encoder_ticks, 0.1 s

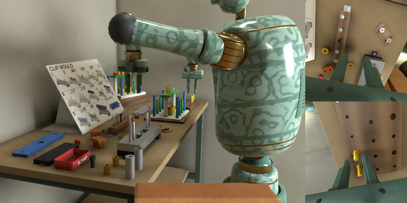R joints 58 77 -50 110 117 -111 -34, 430 -422 901, 0 0 -100, 98 18 0, 27. L joints 116 39 -101 111 132 -102 21, 461 157 991, 1 0 -100, -99 -17 -1, 34. Torso joints 277. Base. Camera -177 1209 1198, 45 -87 -20, -88 -47 1
2708,2922,1474,3298,3381,785,1657,27,3364,2495,897,3311,3552,890,2290,34,277,0,0,2048

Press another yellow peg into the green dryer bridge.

2708,2922,1473,3301,3379,785,1659,27,3364,2495,897,3310,3552,890,2290,34,277,0,0,2048
